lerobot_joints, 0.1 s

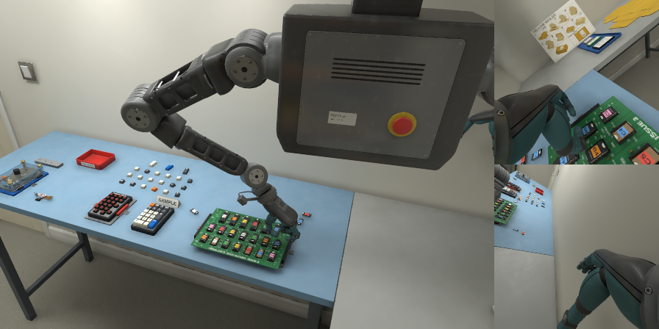R joints -5 127 -36 128 3 17 76, 352 -381 308, 1 -1 -100, 64 77 0, 96, tips 15 -12 123, 21 106 124, 4 106 125, -13 107 122. L joints 9 66 -85 124 46 -28 -45, 94 153 46, 0 0 -100, 21 98 0, 12, tips 18 -28 106, 17 -66 108, 6 -43 74, -10 -40 66. Torso joints 577. Base. Camera -721 81 803, 83 19 -52, 23 -97 1
{"right_j1.pos": -5.3, "right_j2.pos": 127.4, "right_j3.pos": -36.3, "right_j4.pos": 128.1, "right_j5.pos": 2.9, "right_j6.pos": 17.2, "right_j7.pos": 76.3, "right_grip.pos": 100, "right_thumb_x.pos": 14.9, "right_thumb_y.pos": -12.0, "right_thumb_z.pos": 123.1, "right_index_x.pos": 21.1, "right_index_y.pos": 105.6, "right_index_z.pos": 124.2, "right_middle_x.pos": 4.0, "right_middle_y.pos": 106.3, "right_middle_z.pos": 125.3, "right_ring_x.pos": -12.5, "right_ring_y.pos": 106.7, "right_ring_z.pos": 121.6, "left_j1.pos": 9.5, "left_j2.pos": 66.4, "left_j3.pos": -84.9, "left_j4.pos": 124.3, "left_j5.pos": 46.4, "left_j6.pos": -27.8, "left_j7.pos": -45.4, "left_grip.pos": 12, "left_thumb_x.pos": 17.7, "left_thumb_y.pos": -27.9, "left_thumb_z.pos": 106.5, "left_index_x.pos": 17.4, "left_index_y.pos": -66.5, "left_index_z.pos": 107.8, "left_middle_x.pos": 6.4, "left_middle_y.pos": -43.2, "left_middle_z.pos": 74.0, "left_ring_x.pos": -10.1, "left_ring_y.pos": -40.4, "left_ring_z.pos": 66.1, "t1.pos": 577.3, "forward.pos": 0.0, "left.pos": 0.0, "turn_left.pos": 0.0}

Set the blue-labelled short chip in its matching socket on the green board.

{"right_j1.pos": -5.3, "right_j2.pos": 127.3, "right_j3.pos": -36.4, "right_j4.pos": 128.1, "right_j5.pos": 2.9, "right_j6.pos": 17.2, "right_j7.pos": 76.3, "right_grip.pos": 100, "right_thumb_x.pos": 14.9, "right_thumb_y.pos": -12.0, "right_thumb_z.pos": 123.1, "right_index_x.pos": 21.1, "right_index_y.pos": 105.6, "right_index_z.pos": 124.2, "right_middle_x.pos": 3.9, "right_middle_y.pos": 106.3, "right_middle_z.pos": 125.3, "right_ring_x.pos": -12.6, "right_ring_y.pos": 106.7, "right_ring_z.pos": 121.6, "left_j1.pos": 17.3, "left_j2.pos": 61.3, "left_j3.pos": -84.0, "left_j4.pos": 120.4, "left_j5.pos": 57.1, "left_j6.pos": -33.0, "left_j7.pos": -50.5, "left_grip.pos": 13, "left_thumb_x.pos": 17.9, "left_thumb_y.pos": -27.6, "left_thumb_z.pos": 106.2, "left_index_x.pos": 17.6, "left_index_y.pos": -66.8, "left_index_z.pos": 107.7, "left_middle_x.pos": 6.4, "left_middle_y.pos": -43.3, "left_middle_z.pos": 74.2, "left_ring_x.pos": -10.1, "left_ring_y.pos": -40.4, "left_ring_z.pos": 66.2, "t1.pos": 577.4, "forward.pos": 0.0, "left.pos": 0.0, "turn_left.pos": 0.0}
